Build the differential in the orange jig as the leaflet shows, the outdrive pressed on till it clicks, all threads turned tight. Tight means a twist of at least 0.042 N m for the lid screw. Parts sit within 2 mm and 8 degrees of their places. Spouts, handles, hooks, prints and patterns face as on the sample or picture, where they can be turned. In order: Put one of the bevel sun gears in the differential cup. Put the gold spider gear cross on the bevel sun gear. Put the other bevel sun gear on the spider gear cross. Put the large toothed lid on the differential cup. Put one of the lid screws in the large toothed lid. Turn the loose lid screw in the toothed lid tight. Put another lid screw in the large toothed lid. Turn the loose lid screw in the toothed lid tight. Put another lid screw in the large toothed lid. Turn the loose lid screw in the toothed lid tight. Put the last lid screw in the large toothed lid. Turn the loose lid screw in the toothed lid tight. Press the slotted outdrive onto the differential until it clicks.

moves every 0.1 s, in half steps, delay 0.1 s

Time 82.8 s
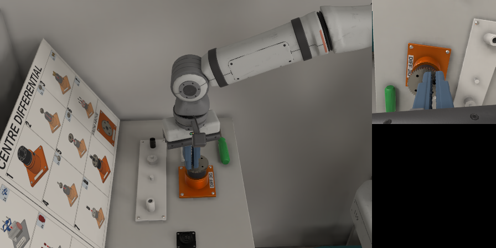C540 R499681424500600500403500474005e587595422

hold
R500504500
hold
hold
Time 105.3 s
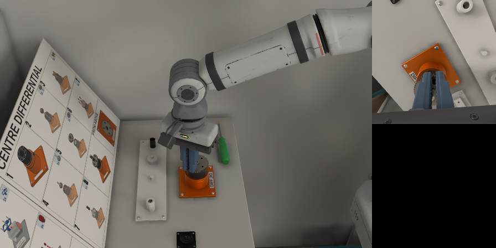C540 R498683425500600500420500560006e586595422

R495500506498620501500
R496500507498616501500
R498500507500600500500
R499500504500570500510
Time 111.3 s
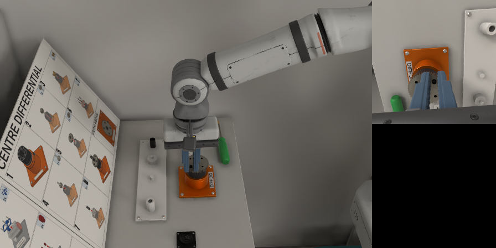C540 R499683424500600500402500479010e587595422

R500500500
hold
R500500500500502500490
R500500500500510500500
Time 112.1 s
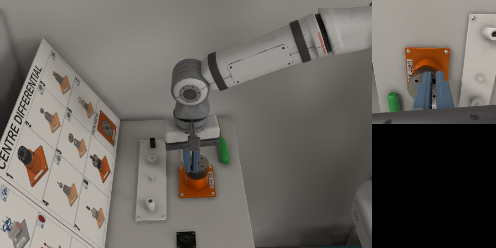C540 R499683424500600500400500502005e587595422

R492500502500618500500
R493500504500620500500
R495500506500620500500
R496500507498620501500
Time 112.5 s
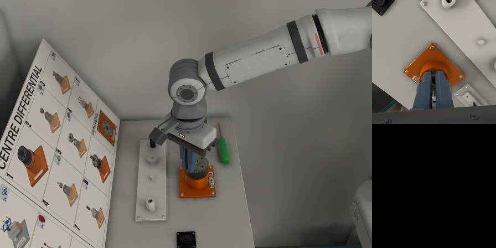C540 R497683425500600500435500576005e586596423

R498500507500618500500
R498500507500600500500
R499500504500570500510
R499500502501510502505
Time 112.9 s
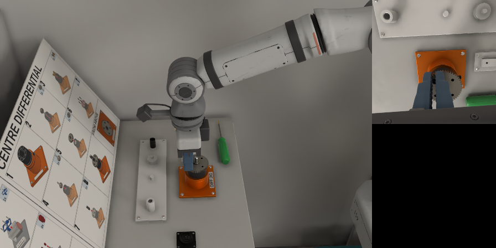C540 R497683426500600500507500600005e585596423

R499500498501450502500
R501500496500408500500
R502498493502388499500
R504500493502380499500
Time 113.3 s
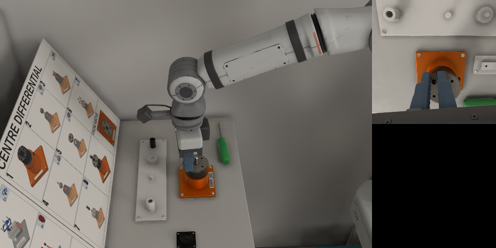C540 R497683426500600500468500595010e586596423

R506500494500378500500
R507500496500378500500
R506500498500380500500
R506500498500384500500
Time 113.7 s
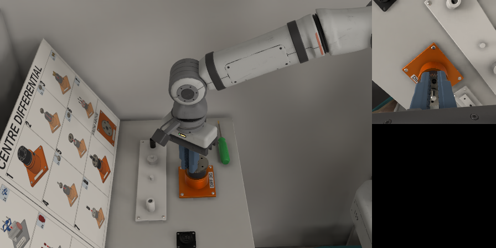C540 R498683424500600500406500535010e587595422

R506498500500396500490
R504498501501440502500
R500500500500494500500
R498500501500550500500
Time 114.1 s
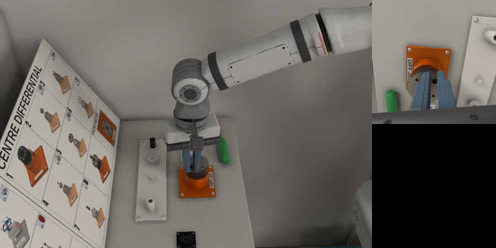C540 R499683424500600500402500478006e587595422

R496500499500584500500
R496500499500588500500
R496500501500566500510
R500500500500508500505
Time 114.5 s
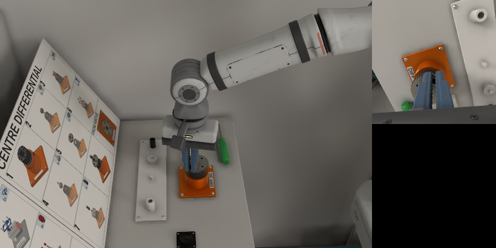C540 R498683424500600500405500531005e587595422

R502500499500452500500
R504500499500414500500
R506500500500404500500
R504500501500434500500
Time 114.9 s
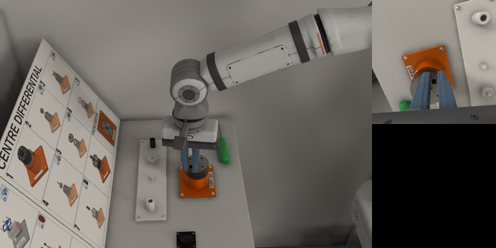C540 R499684424500600500400500494010e587595422

R502500499500474500500
R500500500
hold
R500500500500506500500
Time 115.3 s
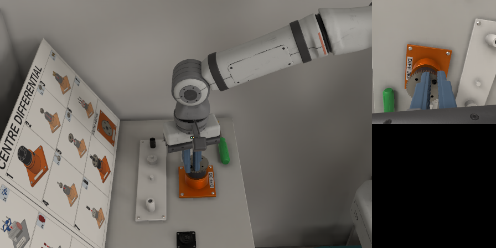C540 R499684424500600500403500474010e587595422

R498500499500534500500
R496498499500564500500
R496498501500580500500
R496500501500578500490
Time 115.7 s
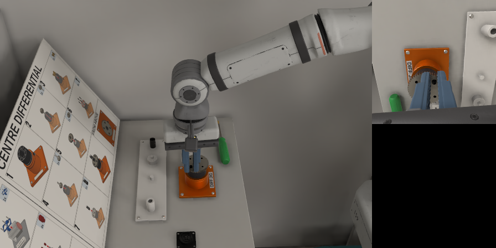C540 R498683424500600500400500505010e587595422

R498500501500550500500
hold
hold
hold
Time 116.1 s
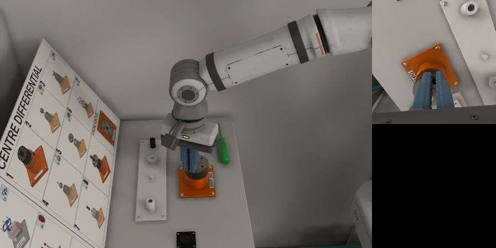C540 R498684424500600500406500534006e586595422

hold
R500500500500506500500
R498500501500532500500
R496500501498560501500
R497498503498574501500
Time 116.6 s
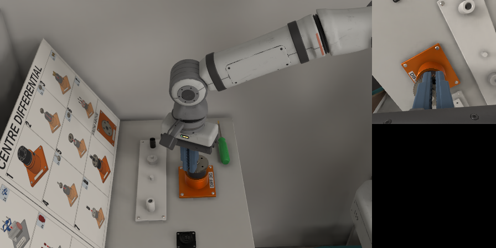C540 R498684425500600500412500548005e586595423

R497500503500576500500
R497500503500578500500
R497500505500574500500
R499500502500546500500
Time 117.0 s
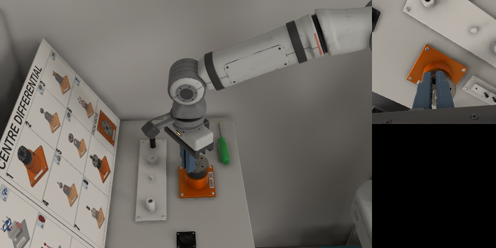C540 R497684425500600500451500587006e586596423

R499500502500518500500
hold
hold
R498500501500498500510
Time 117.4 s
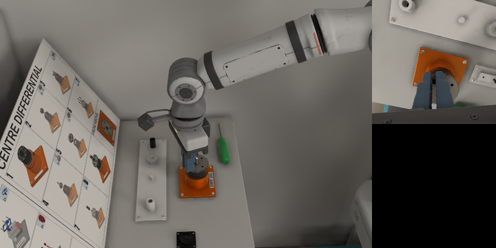C540 R497684425500600500464500593006e585596423

R498500501501498502506
hold
R502498499
hold
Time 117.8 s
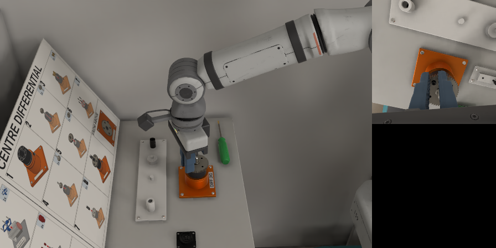C540 R497684425499600500464500593012e586596423

R500490500
R501478502
R501466504
R502460512500502500500
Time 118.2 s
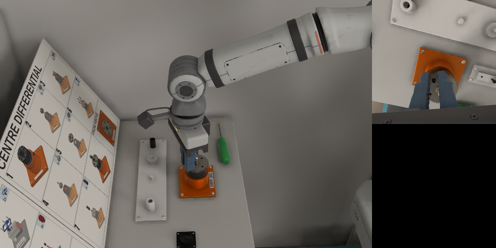C540 R497681426499600500464500593012e587595423

R503468530
R504484553500504500500
R505498578499506498500
R507506592499508498500
